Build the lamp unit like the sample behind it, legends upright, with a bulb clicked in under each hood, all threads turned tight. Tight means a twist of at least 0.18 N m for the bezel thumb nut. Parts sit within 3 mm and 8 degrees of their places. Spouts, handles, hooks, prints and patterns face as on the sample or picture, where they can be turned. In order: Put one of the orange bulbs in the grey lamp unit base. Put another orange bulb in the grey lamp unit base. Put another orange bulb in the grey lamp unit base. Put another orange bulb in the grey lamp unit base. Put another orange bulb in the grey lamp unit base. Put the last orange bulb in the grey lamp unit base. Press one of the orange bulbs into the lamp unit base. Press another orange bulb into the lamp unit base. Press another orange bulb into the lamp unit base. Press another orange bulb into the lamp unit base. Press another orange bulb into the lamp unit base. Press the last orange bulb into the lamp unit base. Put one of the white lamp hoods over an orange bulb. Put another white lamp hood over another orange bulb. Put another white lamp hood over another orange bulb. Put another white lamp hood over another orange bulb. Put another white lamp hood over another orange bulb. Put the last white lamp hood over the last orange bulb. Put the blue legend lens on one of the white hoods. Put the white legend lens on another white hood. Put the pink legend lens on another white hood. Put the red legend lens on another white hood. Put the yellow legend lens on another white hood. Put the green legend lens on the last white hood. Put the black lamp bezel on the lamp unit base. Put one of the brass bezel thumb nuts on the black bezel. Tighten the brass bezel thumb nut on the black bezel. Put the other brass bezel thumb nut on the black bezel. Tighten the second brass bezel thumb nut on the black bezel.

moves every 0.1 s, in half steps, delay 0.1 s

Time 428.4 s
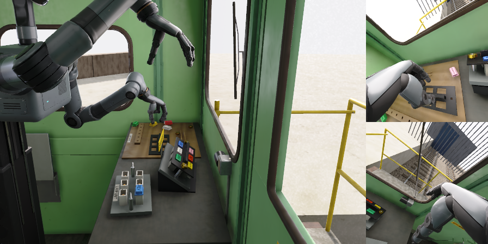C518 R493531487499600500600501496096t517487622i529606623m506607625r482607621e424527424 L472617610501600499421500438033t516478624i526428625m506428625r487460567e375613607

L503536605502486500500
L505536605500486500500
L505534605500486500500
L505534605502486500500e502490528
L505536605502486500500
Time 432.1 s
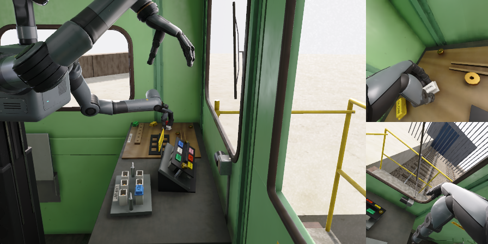C518 R493531487499600500600501496096t517487622i529606623m506607625r482607621e424527424 L478651691501600501445501416024t517474624i525435625m506432625r487460567e386604625

Lt500500499i500503500m500506500
Lt500500499i500500499m500506499
Lt500496499i500504499m500501499
Lt501489498i499507499m500502499r500500499
Lt502483496i499509498m500504498r500500497
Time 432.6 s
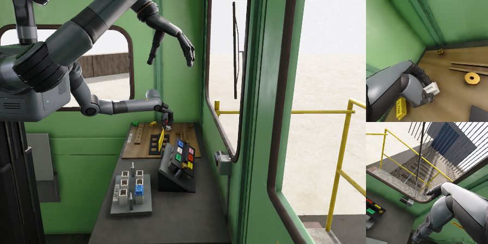C518 R493531487499600500600501496096t517487622i529606623m506607625r482607621e424527424 L478651691501600501445501416020t517475624i525438625m506438625r487460567e386604625

Lt502480495i499511497m500507497
Lt502482495r500500497
L499492496i499511496r500500497
L498478488r500500497
L497464468r500500497
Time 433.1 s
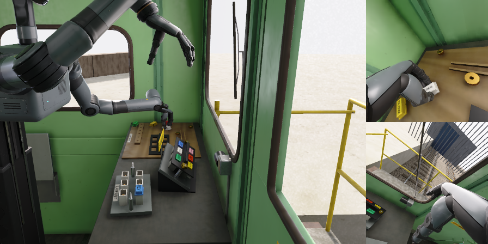C518 R493531487499600500600501496096t517487622i529606623m506607625r482607621e424527424 L478650690501600501445501416017t516472624i525439625m506437625r487460562e385604625

L496458440500502500500
L493458416500506500500r500500497
L493458404500510500500
L492460400500512500500
L492462398500514502500r500499499
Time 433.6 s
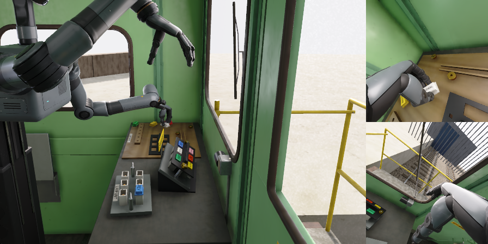C518 R493531487499600500600501496096t517487622i529606623m506607625r482607621e424527424 L476639671501600501441502419017t516472624i525439625m506437625r487460558e377608618

L491462396498514502500e474510480
L493462396498516500500
L494462398498516500500r500499499
L492462398498516502500
L491462396498516502500
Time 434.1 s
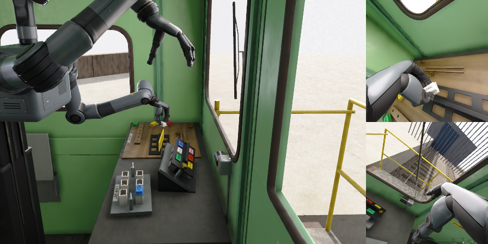C518 R493531487499600500600501496096t517487622i529606623m506607625r482607621e424527424 L474629644501600501431501428017t516472624i525439625m506437625r487459557e372611612

L493462396500516500500
L493462396500516500500e502506486
L491462396498516500500e508504489
L492462398498516500500
L494462398498516502500
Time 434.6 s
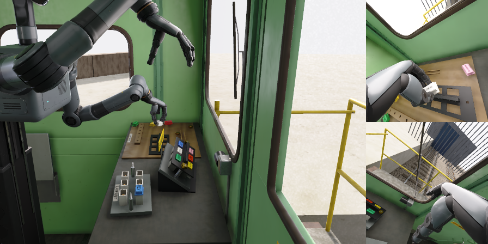C518 R493531487499600500600501496096t517487622i529606623m506607625r482607621e424527425 L472620619501600501422501437017t516472624i525439625m506437625r487458557e371612609

L494462398500516502500
L493462396500516500500
L491462396498516500500
L491464396498516500500
L491470396498514502500e545500475
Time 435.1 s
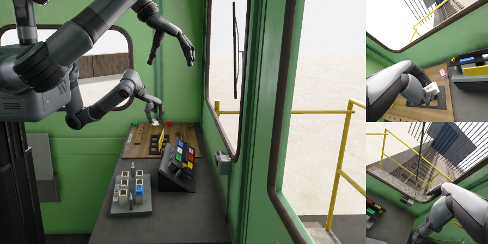C518 R493531487499600500600501496096t517487622i529606623m506607625r482607621e424527425 L469609589501600500413501450017t516472624i525439625m506437625r487458557e381614601

L493476396500514502500
L493484394500516500500
L493492392498516500500
L491498392498516500500
L491502392500516500500
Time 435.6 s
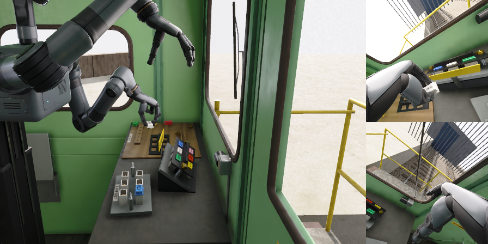C518 R493531487499600500600501496096t517487622i529606623m506607625r482607621e424527424 L467605563501600501408501462017t516472624i525439625m506437625r487458557e389614594

L490506390500516500500e528496459
L491510392498514500500
L491520396498514502500
L492534400498516500500
L494552410498516500500t503483496i499512496r500499500
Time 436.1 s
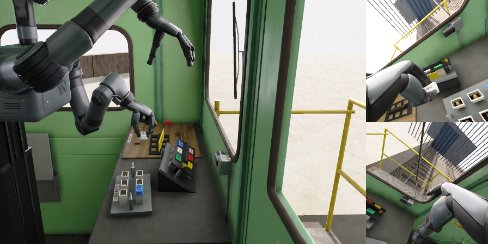C518 R493531487499600500600501496096t517487622i529606623m506607625r482607621e424527425 L465608531500600501403500476017t516472624i525439625m506437625r487458557e395613580

L494570422498514500500
L494582438498512500500e488504502
L496586450498508500500e489504508
L497578466498504500500
L499562482
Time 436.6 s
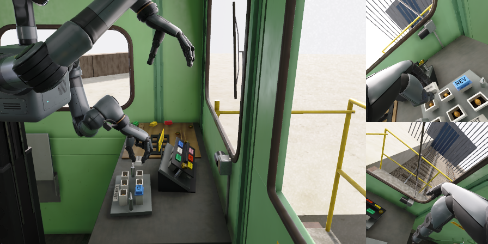C518 R493531487499600500600501496096t517487622i529606623m506607625r482607621e424527425 L463626514500600501401500486017t517472624i525439625m506437625r486457557e393613579

L499544494
L500526498
L500514500
L500510502
L500506502
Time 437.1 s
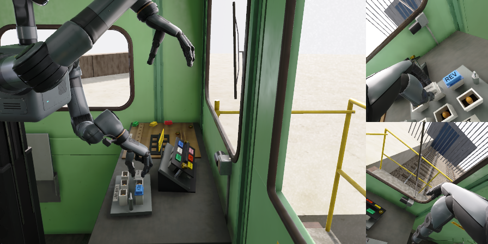C518 R493531487499600500600501496096t517487622i529606623m506607625r482607621e424527424 L463636511500600500401500487017t517472624i525439625m506437625r486457557e391614580

hold
hold
L500500500500500498500
L500502500499496496500
L502504500499494496500
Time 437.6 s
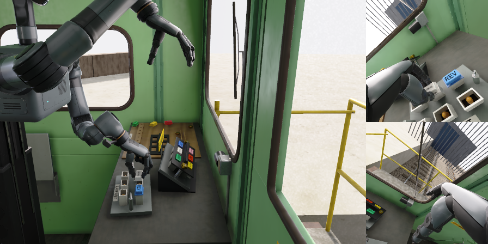C518 R493531487499600500600501496096t517487622i529606623m506607625r482607621e424527424 L463637511501600500401501486017t517472624i525439625m506437625r486457557e391614581

L502504500497494496500
L502506500497494496500
L500508502
L500508500
L500510500
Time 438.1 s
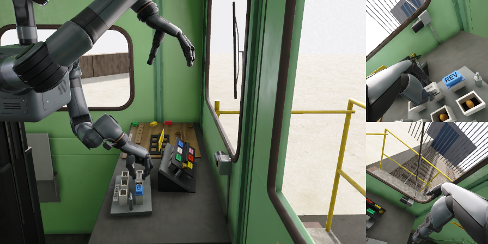C518 R493531487499600500600501496096t517487622i529606623m506607625r482607621e424527424 L464639511504600498402503482017t517472624i525439625m506437625r486457557e390614581

L500510500e505500507
L498510500e512498512
L500508500e514498512
L500510500e514496512
L500508500e512498510
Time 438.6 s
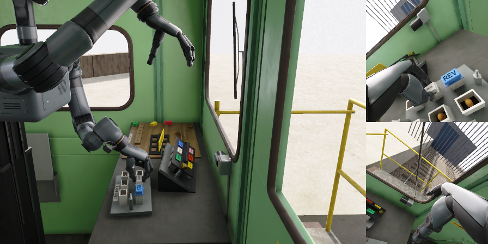C518 R493531487499600500600501496096t517487622i529606623m506607625r482607621e424527424 L464642511504600498402503482017t517472624i525440625m506437625r486457557e392614583

hold
L500500500
hold
Lt502483495i499513495m500506498
hold
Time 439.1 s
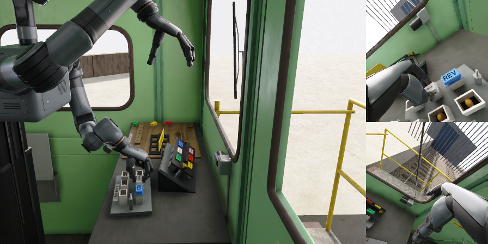C518 R493531487499600500600501496096t517487622i529606623m506607625r482607621e424527424 L464642511504600498402503482017t517472624i525440625m506437625r486457557e393614584

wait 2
Lt502485496i499511496m500505498
Lt501494499i500504499m500502500
Lt500501500i500499500m500499500
Lt500501500i500499500
Lt500502500i500498500m500498500
Lt500502500i500498500m500497500
Lt500504500i500495500m500495500
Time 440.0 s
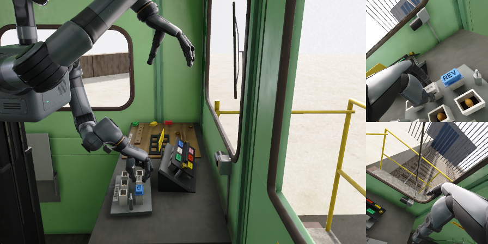C518 R493531487499600500600501496096t517487622i529606623m506607625r482607621e424527425 L464642511504600498402503482021t516475624i525437625m506436625r486457557e393614584

Lt500507500i501490500m500493500r500501505
Lt500505500i501492500
Lt500501500r500501505
Lr500501505
Lr500501505
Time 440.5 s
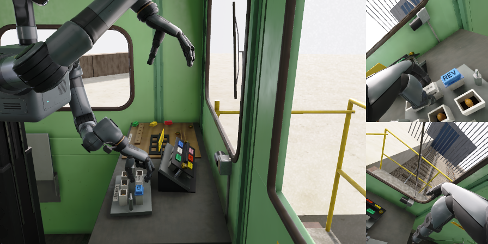C518 R493531487499600500600501496096t517487622i529606623m506607625r482607621e424527425 L464642511504600498402503482035t516480624i526428625m506429625r487458561e393614584

L498498500t500499500
L498484502
L500464502i500500499
L503438504500504500500
L506416509502508500500
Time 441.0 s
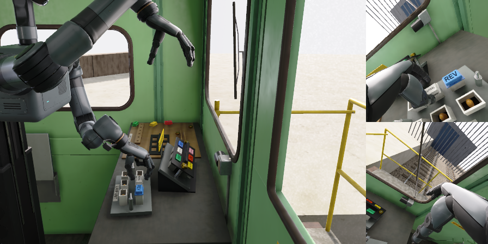C518 R493531487499600500600501496096t517487622i529606623m506607625r482607621e424527425 L463638511504600498402503482034t516479624i526428625m506428625r487459566e393614583

L509404521502518500500
L513400532500526502500e533490515
L522408549500530502500e552482546
L529420566500532500500e560474571
L537438581500534500500e539476579
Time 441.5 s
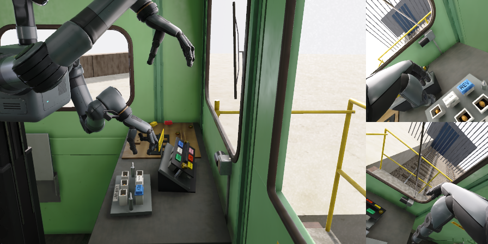C518 R493531487500600500600500496096t517487622i529606623m506607625r482607621e424527424 L467612520503600498400503503034t517479624i526428624m506428625r487459566e405610591

L541458593500534502500e512482575
L542476599500532502500
L545486600500532500500
L545490600500532500500
L545494602502534500500
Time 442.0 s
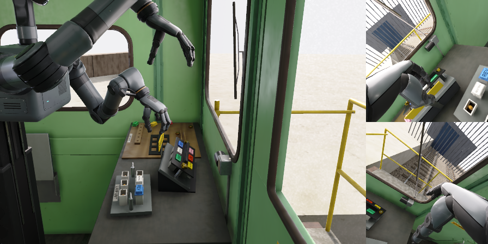C518 R493531487500600500600500496096t517487622i529606623m506607625r482607621e424527424 L479603545502600498406502533034t516479624i526428624m506428625r487459566e404605611

L547500602502534500500
L547504602500532500500
L544514598500532500500
L544526596500534500500
L542536595500534500500
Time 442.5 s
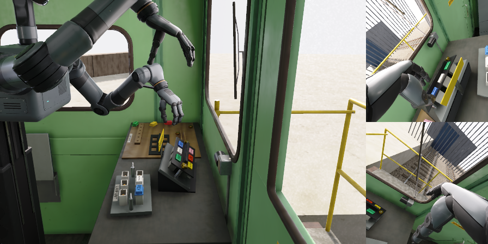C518 R493531487499600500600501496096t517487622i529606623m506607625r482607621e424527424 L491605572501600498420502561034t516479624i526428624m506428625r487459566e403599624

L541542593500532500500
L538554587502532500500
L535568577502534500500
L528582562502534500500
L522592551502532500500
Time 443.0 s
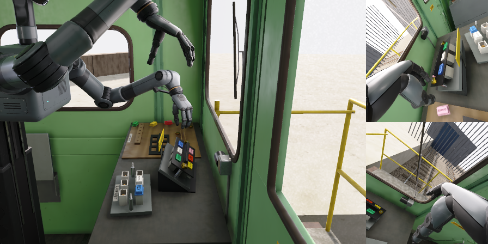C518 R493531487500600500600500496096t517487622i529606623m506607625r482607621e424527424 L501617593500600499440501580034t516479624i526428624m506428625r487459566e405594629

L518594538502528498500
L513590528500522498500
L507572521500514500500
L506550515502508500500
L503528508
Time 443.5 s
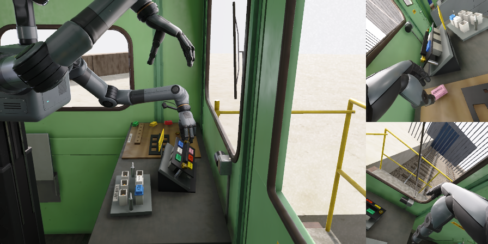C518 R493531487499600500600501496096t517487622i529606623m506607625r482607621e424527424 L506641604500600499460501592034t516479624i526428624m506428625r487459566e412593626

hold
hold
hold
L495504493
L492508487
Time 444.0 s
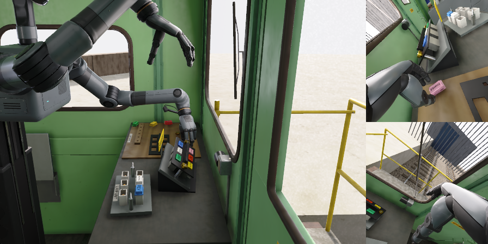C518 R493531487499600500600501496096t517487622i529606623m506607625r482607621e424527424 L506644604500600500461500592034t516479624i526428624m506428625r487459566e411593626

L489516484
L490522487502500498500
L495524493
L500524498
L500520500
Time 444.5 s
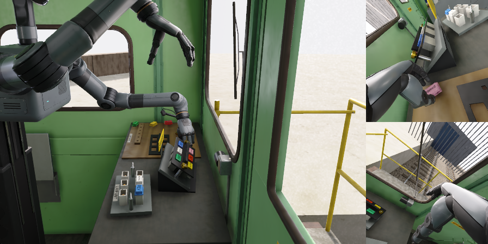C518 R493531487499600500600501496096t517487622i529606623m506607625r482607621e424527424 L504648601501600501461500592034t516479624i526428624m506428625r487459566e409595625

L500514500
L500508500
hold
hold
Lt500495499i500502500m500504499
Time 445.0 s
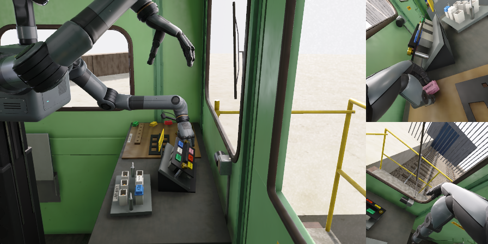C518 R493531487499600500600501496096t517487622i529606623m506607625r482607621e424527424 L504652601501600501461500592034t516479624i526428624m506428625r487459566e410595624

Lt500493499i500504500m500506499
Lt500494500m500505500
Lt500496500i500504500m500504500
Lt500497500i500504500m500504500
Lt500496500i500504500m500505500
Lt500499500i500504500m500505500
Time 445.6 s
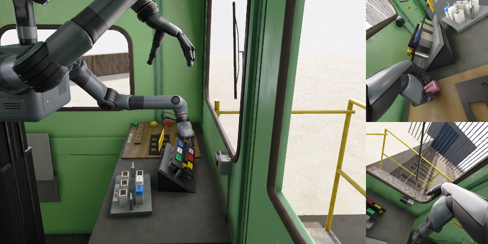C518 R493531487499600500600501496096t517487622i529606623m506607625r482607621e424527424 L504652601501600500461500592020t517472624i525434624m506435625r487459566e410595624

Lt500501500i500504500m500499500
Lt501495499i500501500m500502499
Lt501488497i500502499m500504498r500500498
Lt502482495i500505498m500508497r500500497
hold
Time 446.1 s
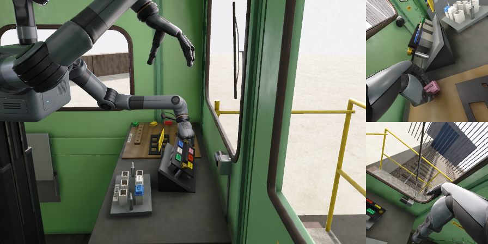C518 R493531487499600500600501496096t517487622i529606623m506607625r482607621e424527424 L504652602501600501461500592019t517471624i525436625m506436625r487459566e410595624

L500496500i499507498m500509497r500500497
L500480500m500509496r500500497
L500458500
L498432500500504500500r500500497
L498412500500510500500
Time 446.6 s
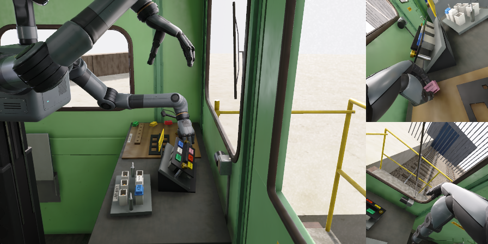C518 R493531487499600500600501496096t517487622i529606623m506607625r482607621e424527424 L504646601501600501461500592017t517470623i525436624m506436625r487459561e409594626

L500398498500522500500
L497394494498532500500r500499498
L491398479498536502500e535470502
L484406462500538502500
L474420441500540502500r500499498
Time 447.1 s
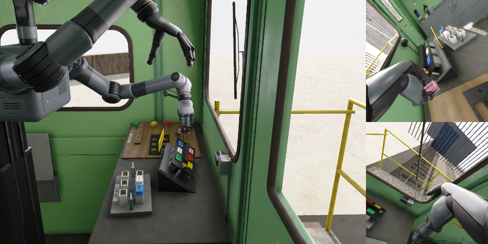C518 R493531487499600500600501496096t517487622i529606623m506607625r482607621e424527424 L502619598501600500485500599017t517470623i525436624m506436625r487458558e416586628

L466432428500540500500
L461442419500540500500e522478500
L460450413498540502500e524464510
L457462412498538502500e525468504
L457474410498538502500e528472496
